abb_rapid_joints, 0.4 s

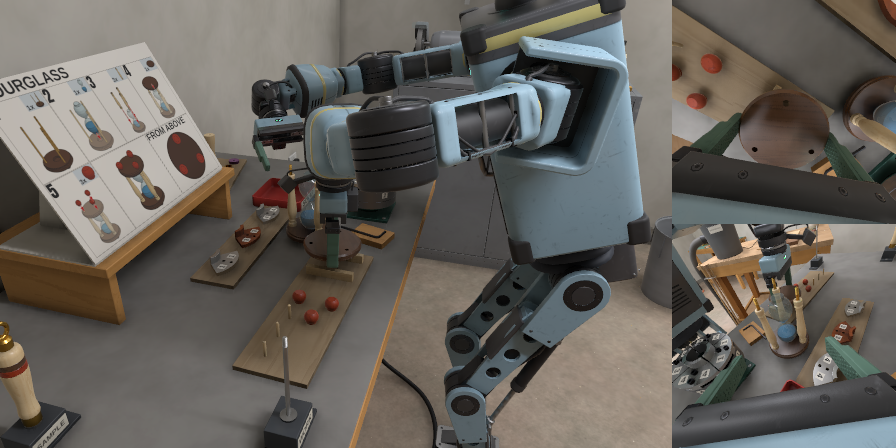R joints 95 14 -83 53 -42 84 -93, 514 17 131, -51 72 -47, 81 58 0, 110. L joints 116 58 -113 128 -99 74 -97, 371 251 61, 1 0 -100, 20 -98 0, 108. Torso joints 460. Base. Camera 198 1089 559, 17 -87 -47, -98 -20 1
T_ROB_R: MoveAbsJ [94.9,13.6,-82.6,52.8,-41.7,84.2,-93.4], vmax, fine, tool0;
T_ROB_R: g_MoveTo 109.7;
T_ROB_L: MoveAbsJ [116.3,57.8,-113.4,128.4,-99.2,73.6,-97.0], vmax, fine, tool0;
T_ROB_L: g_MoveTo 107.9;
Set_torso [460.1];
Set_base [0.0,0.0,0.0];

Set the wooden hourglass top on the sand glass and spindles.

T_ROB_L: MoveAbsJ [125.3,54.6,-107.9,123.3,-85.9,80.4,-107.8], vmax, fine, tool0;
T_ROB_L: g_MoveTo 98.0;
Set_base [0.0,-0.2,0.0];
